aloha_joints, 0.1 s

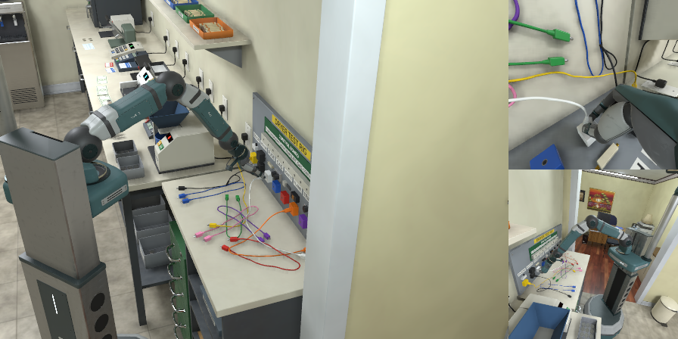R joints 21 64 82 -4 -97, 690 -280 906, 30 -76 -58, 56 63 -53, 0, tips 16 37 123, 16 60 125, 7 45 63. Torso joints 769. Base. Camera -944 -1195 2007, 75 44 -50, 51 -86 0
[0.367, 1.111, 1.432, -0.074, -1.689, 0.00, 0.016, 0.037, 0.123, 0.016, 0.060, 0.125, 0.007, 0.045, 0.063, 0.769, 0.000, 0.000, 0.000]

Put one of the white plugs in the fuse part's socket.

[0.365, 1.111, 1.435, -0.077, -1.685, 0.00, 0.017, 0.044, 0.121, 0.017, 0.052, 0.123, 0.007, 0.045, 0.063, 0.769, 0.000, 0.000, 0.000]
